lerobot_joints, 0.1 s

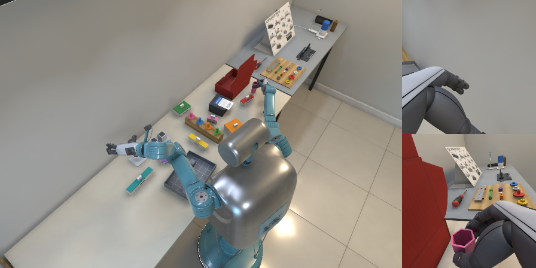R joints 49 34 29 58 11 -50 54, 627 -681 86, 74 12 -66, 17 -99 0, 31, tips 15 23 124, 21 69 126, 4 69 126. L joints 88 -14 23 130 -52 -115 29, 478 379 426, 84 -14 -53, -17 -99 0, 96, tips 15 12 123, 21 -106 124, 4 -106 125. Torso joints 266. Base. Camera -258 552 1381, 47 -39 -79, -61 -79 3
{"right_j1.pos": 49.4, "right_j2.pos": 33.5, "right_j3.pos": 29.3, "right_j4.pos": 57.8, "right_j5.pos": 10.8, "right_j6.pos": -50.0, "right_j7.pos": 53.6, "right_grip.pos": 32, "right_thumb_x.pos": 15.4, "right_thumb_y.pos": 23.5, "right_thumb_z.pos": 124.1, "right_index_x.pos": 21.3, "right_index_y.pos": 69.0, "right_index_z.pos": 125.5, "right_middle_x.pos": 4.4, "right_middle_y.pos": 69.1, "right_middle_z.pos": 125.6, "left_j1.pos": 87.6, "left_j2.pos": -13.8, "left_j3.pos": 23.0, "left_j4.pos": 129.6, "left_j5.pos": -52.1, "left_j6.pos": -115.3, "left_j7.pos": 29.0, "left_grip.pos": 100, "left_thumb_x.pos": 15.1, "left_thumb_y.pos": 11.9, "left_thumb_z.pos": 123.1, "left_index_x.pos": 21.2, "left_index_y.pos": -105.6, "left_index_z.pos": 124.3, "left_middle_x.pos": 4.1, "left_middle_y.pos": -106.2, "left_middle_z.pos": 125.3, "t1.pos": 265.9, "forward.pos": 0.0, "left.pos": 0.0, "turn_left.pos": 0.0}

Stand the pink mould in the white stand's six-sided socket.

{"right_j1.pos": 49.2, "right_j2.pos": 33.3, "right_j3.pos": 29.1, "right_j4.pos": 67.8, "right_j5.pos": 10.4, "right_j6.pos": -59.8, "right_j7.pos": 55.1, "right_grip.pos": 16, "right_thumb_x.pos": 16.2, "right_thumb_y.pos": 34.4, "right_thumb_z.pos": 121.8, "right_index_x.pos": 20.4, "right_index_y.pos": 61.1, "right_index_z.pos": 124.1, "right_middle_x.pos": 4.4, "right_middle_y.pos": 64.0, "right_middle_z.pos": 124.3, "left_j1.pos": 87.6, "left_j2.pos": -13.8, "left_j3.pos": 23.0, "left_j4.pos": 129.6, "left_j5.pos": -52.1, "left_j6.pos": -115.3, "left_j7.pos": 29.0, "left_grip.pos": 100, "left_thumb_x.pos": 15.1, "left_thumb_y.pos": 11.9, "left_thumb_z.pos": 123.1, "left_index_x.pos": 21.2, "left_index_y.pos": -105.6, "left_index_z.pos": 124.3, "left_middle_x.pos": 4.1, "left_middle_y.pos": -106.1, "left_middle_z.pos": 125.3, "t1.pos": 266.0, "forward.pos": -0.1, "left.pos": 0.0, "turn_left.pos": 0.0}
